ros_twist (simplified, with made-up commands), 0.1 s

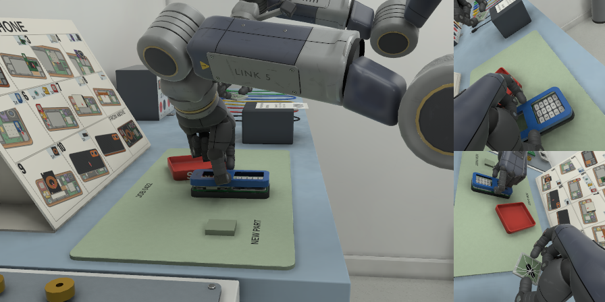R 500 -301 104, -8 4 -100, 46 89 0, 19, tips 16 23 107, 17 69 108, 6 45 63, -10 43 56, -22 42 51. L 461 -36 27, -15 -1 -99, -8 100 0, 28, tips 17 -18 107, 16 -77 108, 6 -45 63, -10 -43 56, -22 -42 51. Base. Camera 334 584 243, 20 -94 -26, -98 -20 -2

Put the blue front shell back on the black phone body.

right_twist: {linear: {x: 0.000, y: 0.000, z: 0.000}, angular: {x: 0.00, y: 0.00, z: 0.00}}
right_gripper: {position: 0.003}
right_thumb: {thumb_x: 0.000, thumb_y: 0.000, thumb_z: 0.000}
right_index: {index_x: 0.000, index_y: 0.000, index_z: 0.000}
right_middle: {middle_x: 0.000, middle_y: 0.000, middle_z: 0.000}
right_ring: {ring_x: 0.000, ring_y: 0.000, ring_z: 0.000}
right_little: {little_x: 0.000, little_y: 0.000, little_z: 0.000}
left_twist: {linear: {x: -0.009, y: 0.001, z: -0.025}, angular: {x: 0.00, y: 0.00, z: 0.00}}
left_gripper: {position: 0.013}
left_thumb: {thumb_x: 0.000, thumb_y: 0.000, thumb_z: 0.000}
left_index: {index_x: 0.000, index_y: 0.000, index_z: 0.000}
left_middle: {middle_x: 0.000, middle_y: 0.000, middle_z: 0.000}
left_ring: {ring_x: 0.000, ring_y: 0.000, ring_z: 0.000}
left_little: {little_x: 0.000, little_y: 0.000, little_z: 0.000}
cmd_vel: {linear: {x: 0.000, y: 0.000}, angular: {z: 0.00}}
